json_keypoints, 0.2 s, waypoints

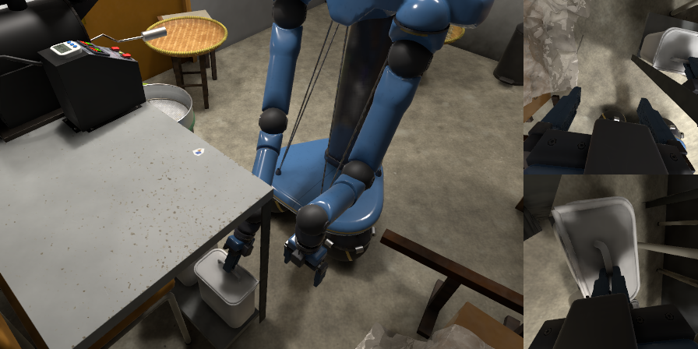R 640 45 323, 54 0 -84, 84 0 54, 9. L 571 286 507, 0 0 -100, 0 -100 0, 94. Camera 1056 561 1431, -52 -47 -71, -68 73 2
{"right": {"points": [575.1, 44.8, 424.1, 628.2, 45.2, 315.5, 652.2, 45.2, 331.0]}, "left": {"points": [571.2, 285.5, 626.8, 571.5, 228.5, 506.7, 571.5, 342.5, 506.8]}}

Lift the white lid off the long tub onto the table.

{"right": {"points": [575.3, 44.9, 429.7, 631.9, 45.2, 323.4, 648.7, 45.2, 334.3]}}
